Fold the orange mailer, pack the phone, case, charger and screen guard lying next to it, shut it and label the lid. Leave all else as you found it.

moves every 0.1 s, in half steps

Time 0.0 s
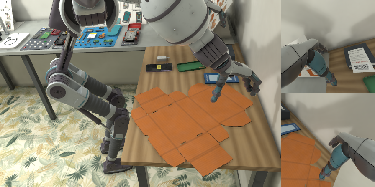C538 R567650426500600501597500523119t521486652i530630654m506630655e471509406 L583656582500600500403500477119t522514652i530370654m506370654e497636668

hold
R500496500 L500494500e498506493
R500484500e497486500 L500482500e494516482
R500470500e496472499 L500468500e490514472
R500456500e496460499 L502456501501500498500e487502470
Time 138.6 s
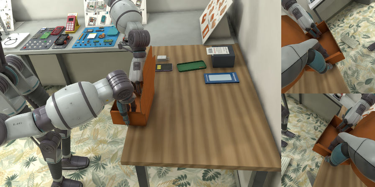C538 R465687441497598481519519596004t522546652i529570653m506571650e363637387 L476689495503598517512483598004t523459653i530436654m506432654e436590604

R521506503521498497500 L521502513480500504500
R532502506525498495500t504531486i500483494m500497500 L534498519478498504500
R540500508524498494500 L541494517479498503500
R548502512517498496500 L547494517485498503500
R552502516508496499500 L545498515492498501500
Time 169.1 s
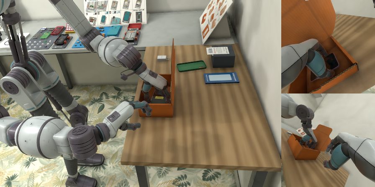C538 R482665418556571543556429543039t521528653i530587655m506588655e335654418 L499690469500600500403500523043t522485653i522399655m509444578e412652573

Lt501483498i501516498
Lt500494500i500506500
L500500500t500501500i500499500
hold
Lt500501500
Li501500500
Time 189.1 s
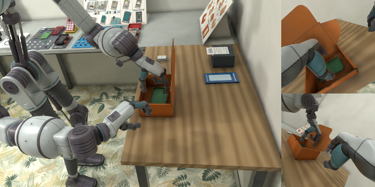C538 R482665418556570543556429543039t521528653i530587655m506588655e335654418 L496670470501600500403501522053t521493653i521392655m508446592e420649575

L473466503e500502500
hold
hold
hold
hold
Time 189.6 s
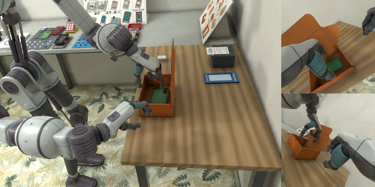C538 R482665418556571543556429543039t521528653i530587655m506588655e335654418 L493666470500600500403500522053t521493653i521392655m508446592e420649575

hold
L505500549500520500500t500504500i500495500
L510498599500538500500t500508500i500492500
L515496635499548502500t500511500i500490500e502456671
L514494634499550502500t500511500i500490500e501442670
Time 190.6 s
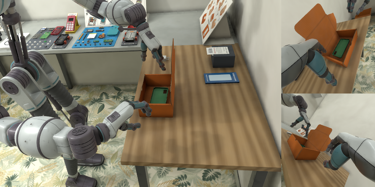C538 R482665418556570544556429543039t521528653i530587655m506588655e335654418 L497665517501600501436500577085t521514652i521371653m508446592e419625632

L519498628497550503500
L534500614499550502500
L554500597499550502500
L583504566500548503500
L608508541500544503500
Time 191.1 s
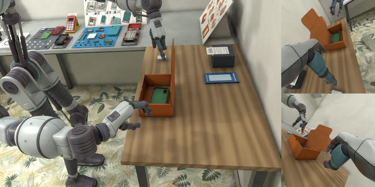C538 R481665418556570543556429543039t521528653i530587655m506588655e335654418 L508665544501600500474500597085t521514652i521371653m508446592e423608646

L624510510502540501500
L627512491501534498500
L623512469501528496500
L616516455501522490500
L606516436502514486500
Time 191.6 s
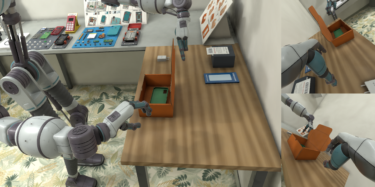C538 R482665418556571543556429543039t521528653i530587655m506588655e335654418 L539668540503600499502501600085t521514652i521371653m508446592e446610622

L598518424503508481500
L590520411501504477500
L586522407500502476500
L583522405500502476500
L579518412500502476500
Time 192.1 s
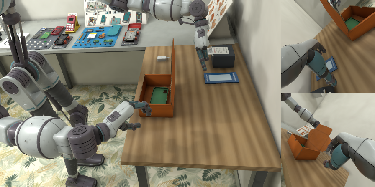C538 R482665418556571543556429543039t521528653i530587655m506588655e335654418 L562673519518598498508501600085t521514652i521371653m508446592e460610596

L551512441502500483500
hold
hold
hold
hold
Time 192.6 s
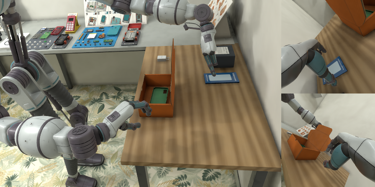C538 R482665418556571543556429543039t521528653i530587655m506588655e335654418 L569674512525597498508500600085t521514652i521371653m508446592e463609588

L501502498
hold
hold
hold
hold
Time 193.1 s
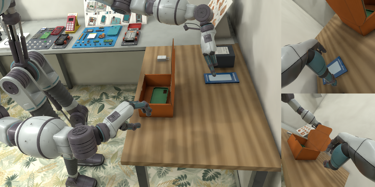C538 R482665418556570543556429543039t521528653i530587655m506588655e335654418 L569675512526597498508500600085t521514652i521371653m508446592e463609588

hold
hold
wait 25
L497534503499500504500t500492502i500502501
L496566505501500508500t500489502i500505502
L496574505501500508500t500487501i500508501
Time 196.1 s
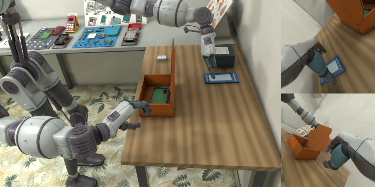C538 R481665418556571543556429543039t521528653i530587655m506588655e335654418 L568681513523597498508500600078t521508653i521373654m508446592e463610585

L500550500t500488500i500510501e505500476
L500538503502500501500t500490500i500509500e504498483
L497536500t500490500i500507499
L498526499t500490500i500507499
Lt500489500i500508500
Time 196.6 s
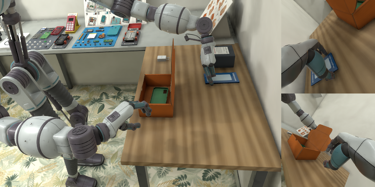C538 R481665418556571543556429543039t521528653i530587655m506588655e335654418 L568691513521598499508500600054t521491653i521389655m508446592e463611579

L502504501t500502500i500503500
Lt500498500m500500499
Lt500497500i500503500m500500496
Lt501494500
Li501504500m500500496
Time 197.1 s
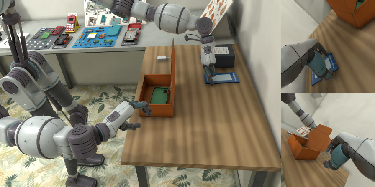C538 R481665418556571543556429543039t521528653i530587655m506588655e335654418 L568691513521598499508499600052t521490653i521390654m508446589e463611579

Lm500500496
hold
Li501505501m500500497
hold
hold
hold
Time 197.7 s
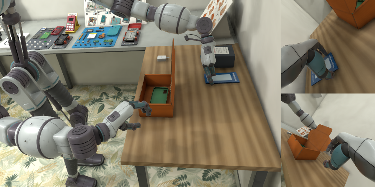C538 R482665418556571543556429543039t521528653i530587655m506588655e335654418 L568691513521598499508500600052t521490653i521390655m508446584e463611579

L472504508501500508500
L444502515500502516500t500494500m500499499
L428502522501502520500
L427502524501502520500
L427502526500502518500
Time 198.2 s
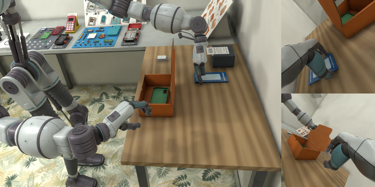C538 R482665418556570543556429543039t521528653i530587655m506588655e335654418 L554691517509600500509500600051t520490653i522390655m508445583e459614589

L428502531501502517500
L430502535501502514500e469510560
L433502540499502510500
L435502547499502507500
L435504550t503495500i500505500
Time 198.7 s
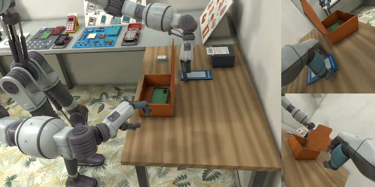C538 R482665418556570544556429543039t521528653i530587655m506588655e335654418 L537691526501600500510500599051t520489653i522390655m508445583e450618604

L435502547500502503500
L432504545
L429504539
L427504535500502503500
L425502528
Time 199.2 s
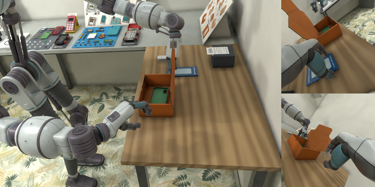C538 R482665418556570544556429543039t521528653i530587655m506588655e335654418 L520691536501600500512500599051t522489653i521390655m508445583e437620621

L424504521t500496500e453496557
L422504517
L420502516499502502500
L420504516
L420504516
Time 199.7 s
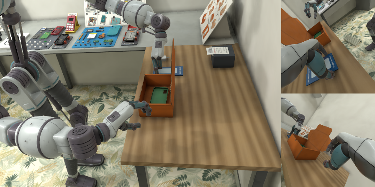C538 R482665418556570544556429543039t521528653i530587655m506588655e335654418 L501691540501600500512500599051t521489653i521390655m508445583e425619635

L422504514
L422504514
L420504516
L422504514
L434504512
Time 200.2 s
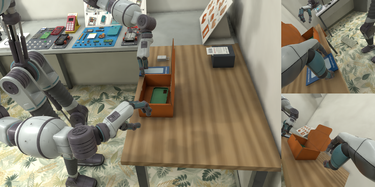C538 R482665418556570544556429543039t521528653i530587655m506588655e335654418 L482691544501600500512500599051t521489653i521390655m508445583e413616646

L450504509
L458504509
L462504507
L472502505
L487502502500502500500
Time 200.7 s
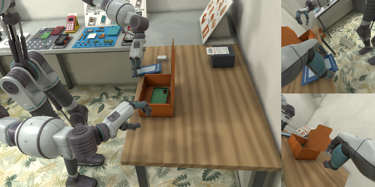C538 R482665418556570543556429543039t521528653i530587655m506588655e335654418 L473691545500600500512500599050t521488653i521391655m508445583e407613651

hold
Lt500496500i500504500
Lt499496500i500504500
L500500500t499496500
L500498500t499495500i500504500
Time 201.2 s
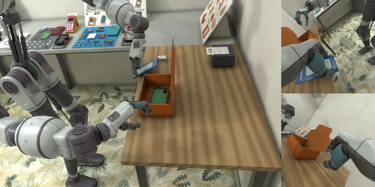C538 R482665418556570543556429543039t521528653i530587655m506588655e335654418 L473691545501600500513500599042t522483653i522397655m508445583e407613651

L500494500i500504500
L500492500t500495500i500504500
L500494500t500495500i500504500
L500494500
hold
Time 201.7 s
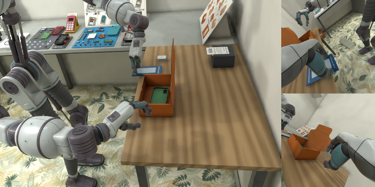C538 R482665418556571543556429543039t521528653i530587655m506588655e335654418 L473689545501600500513500599037t521480653i522400655m508445583e407613651

hold
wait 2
Lt500503500i500498500m500501502
Lt500513500i500490500m500501506
L500498500t500520500i500484500m500500508
Lt500517500i500486500m500500507
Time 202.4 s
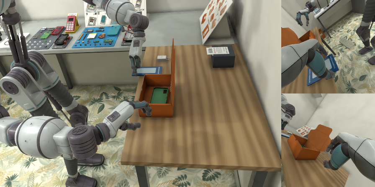C538 R482665418556570543556429543039t521528653i530587655m506588655e335654418 L473689545500600500513500599057t521495654i521388655m508446590e407612651

hold
hold
hold
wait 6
L496508499
L491516498
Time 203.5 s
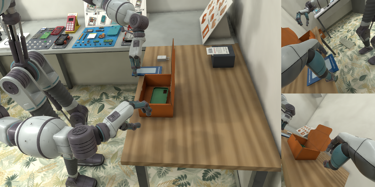C538 R482665418556570543556429543039t521528653i530587655m506588655e335654418 L473690545500600500513500599065t521500654i521383655m508446593e407613651

L491522498
L497518500
L500512500
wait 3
Lt500498500i500502500
Lt500494500i500505500
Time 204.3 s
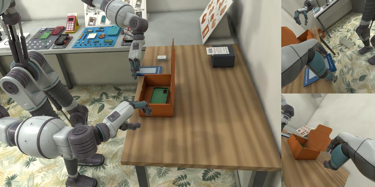C538 R482665418556571543556429543039t521528653i530587655m506588655e335654418 L472693545500600500513500599065t521500654i521384655m508446593e406614651

Lt500491500i500508500
Lt500490500i500510500
Lt500490500i500510500
Lt500499500i500501500
Lt501493500i501506500m500500497
Lt500487500i501513500m500501496
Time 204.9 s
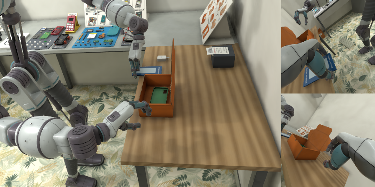C538 R482665418556571543556429543039t521528653i530587655m506588655e335654418 L472693545500600500513500599053t522492653i522392655m508446590e406614651

Lt500485500i501515500
Lt500482499i501517499m500500496
Lm501500496
Lm501500496
Lt501483499m500500496
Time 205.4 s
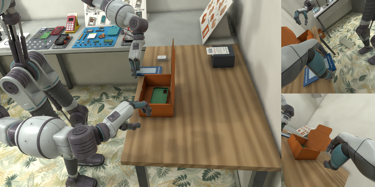C538 R482665418556571543556429543039t521528653i530587655m506588655e335654418 L472693545500600500513500599051t521491653i521392654m509446585e406614651

hold
Lm500500496
hold
hold
L500480500m500499498
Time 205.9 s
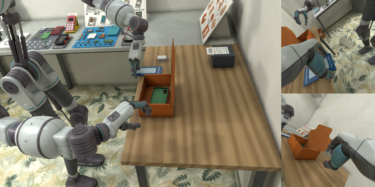C538 R482665418556571543556429543039t521528653i530587655m506588655e335654418 L472693545500600500513500599051t521491653i521392654m509446580e406614651

L500458500
L502426501
L500410497502498501500
L507402482500488500500
L512412462499476502500e519482503
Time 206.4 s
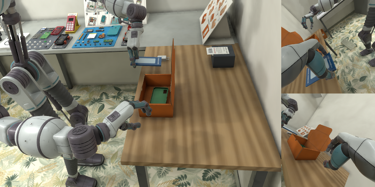C538 R482665418556570543556429543039t521528653i530587655m506588655e335654418 L473673543501600500508500600052t521491653i521392654m509445579e408608654

L519438442499464502500
L523464430499456502500
L523484425500450500500
L524488423498450499500
L524490423498450499500
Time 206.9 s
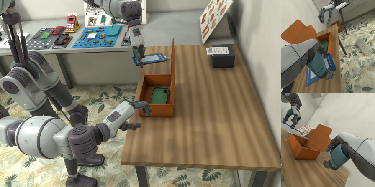C538 R482665418556571543556429543039t521528653i530587655m506588655e335654418 L478666525499600500469500595052t521491653i521392654m509445579e412615647

L524490423498450499500
L524490423500450497500
L524490423501450498500
L523492422501450498500
L524492417501450498500
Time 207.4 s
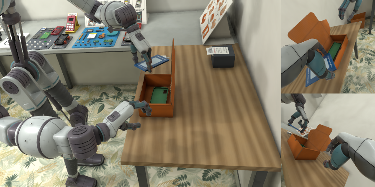C538 R482665418556571543556429543039t521528653i530587655m506588655e335654418 L485663506499600499431500573052t521491653i521392654m509445579e415632626

L522496411501452498500
L523496403503452497500
L522500395503454497500
L521502391503458497500
L519504389501462498500
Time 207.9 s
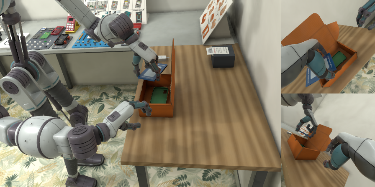C538 R482665418556571543556429543039t521528653i530587655m506588655e335654418 L491662481499600499408500540052t521491653i521392654m509445579e418646592

L521508394501464498500
L529526411501472498500
L538548432503480497500
L531566464
L516576485e490506494
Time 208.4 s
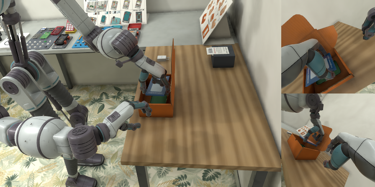C538 R482665418556571543556429543039t521528653i530587655m506588655e335654418 L498672463499600500403499522052t521491653i521392654m509445579e420649567

L504576501e484508512
L500568503e482508511
L499558502e481508507
L498548499e486506504
L500530500
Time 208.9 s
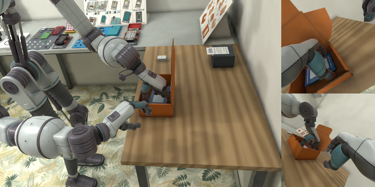C538 R482665418556571543556429543039t521528653i530587655m506588655e335654418 L498687463500600500403500523052t521491653i521392654m509445579e416651569

hold
L499500502
hold
hold
hold
Lt500487500i501513501m500499500
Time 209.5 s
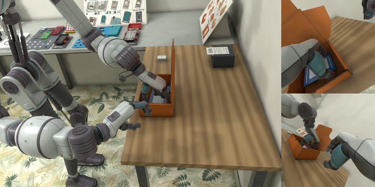C538 R482665418556571543556429543039t521528653i530587655m506588655e335654418 L498687464500600500403500523052t521491653i521392654m509445579e415651569

Lt500496500i500504500
Lt500501500i500500499m500501500
Li500500499m500501500
Lt500501500i500499500
hold
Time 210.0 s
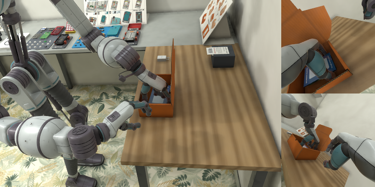C538 R482665418556571543556429543039t521528653i530587655m506588655e335654418 L498687464500600500403500523055t521493653i521390654m509445579e415651569

Lt500502500i500498501
Lt500505500i500496501m500500504
Lm500500507
Lt500503500i500499500m500500507
Lm500500508
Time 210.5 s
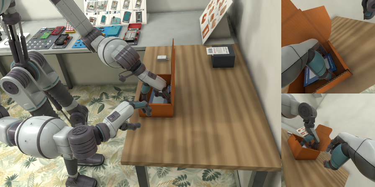C538 R482665418556571543556429543039t521528653i530587655m506588655e335654418 L498687464500600500403500523062t521498653i521386655m509446586e415651569

Lm500500507
hold
Lt500499500m500500503
L500498500
L500484500
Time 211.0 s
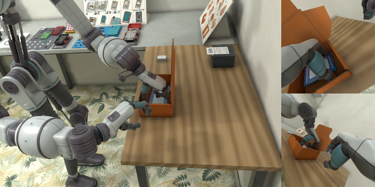C538 R482665418556571543556429543039t521528653i530587655m506588655e335654418 L498687464500600500403500523061t521498653i521386655m509446593e415651569

L500464500
L500438500
L496424502
L476418503e514494496
L458428506e504498501
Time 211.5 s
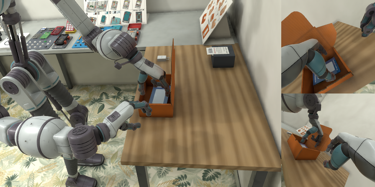C538 R482665418556570543556429543039t521528653i530587655m506588655e335654418 L495670464501600500403501523061t521498653i521386655m509446593e418650568

L464456505e500500503
hold
hold
hold
hold
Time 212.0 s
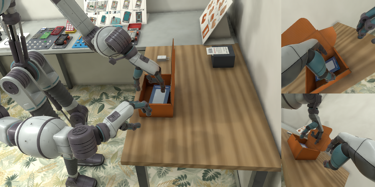C538 R482665418556571543556429543039t521528653i530587655m506588655e335654418 L492666465500600500403500523061t521498653i521386655m509446593e418650568

L505500549500518500500t500497500i500503500
L509500600500536500500t500493500i500506500
L515500635500544500500t500490500i500509500e505468666
L514500634499546502500t500499500i500501500e505456666
L514500631499546502500t500491500i501509500m500500498e502444663
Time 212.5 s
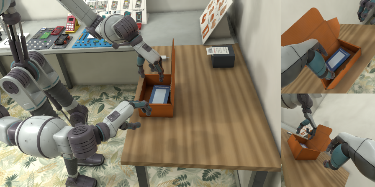C538 R482665418556571543556429543039t521528653i530587655m506588655e335654418 L495666490501600501415500552051t521491653i521393655m509446593e419645596

L511502628499548502500t499500500i500501500m499500500
L512500630499548502500t500496500i500504500
L514500631499546502500t501492500i501509500m500499500
L514500631499546502500t501479498i502522498m500500497
L514500631500546503500t500500499i500499500m500500501
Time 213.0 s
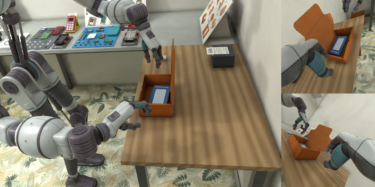C538 R482665418556570543556429543039t521528653i530587655m506588655e335654418 L497667522501600501442500582026t522475653i523411654m508446591e418626632

L516500631500546503500t500507500
L516502628497548503500m500500502
L520508621497548503500
L524512613499548502500
L528516601500550503500
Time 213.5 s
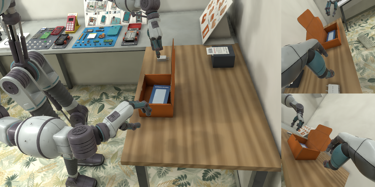C538 R482665418556570543556429543039t521528653i530587655m506588655e335654418 L502668552501600500480501598043t522486653i522398655m508446593e416607651

L531520596500550503500
L533524590502550501500
L531522583502546501500
L521514552502530501500
L509506521
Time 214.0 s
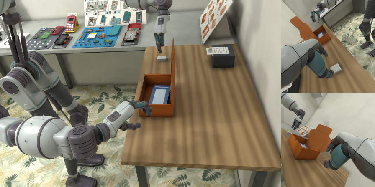C538 R482665418556571543556429543039t521528653i530587655m506588655e335654418 L509673570500600499515501599043t522486653i521398655m508446593e421604650

L500502503
hold
hold
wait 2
L502502501
hold
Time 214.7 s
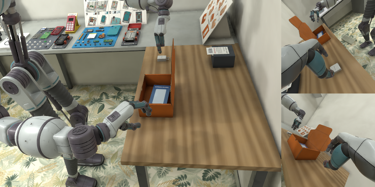C538 R482665418556571543556429543039t521528653i530587655m506588655e335654418 L509673570500600500515500599043t522486653i521398655m508446593e422604649

hold
hold
L499538507500498500500t500495500i500503500
L501572511500496500500t500491500i500507500
L498582509t499489500i500510500
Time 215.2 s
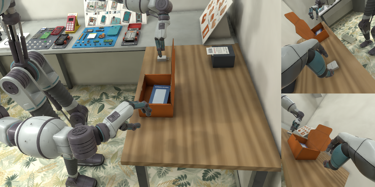C538 R481665418556571543556429543039t521528653i530587655m506588655e335654418 L509682571500600500513500599035t522480653i522403655m508446593e421607648

L500560506t500489500i501511500
L500548503t500490500i501511500
L499542502t500491500i501511500
L498526499t500491500i501511500
Lt500497500i500505500
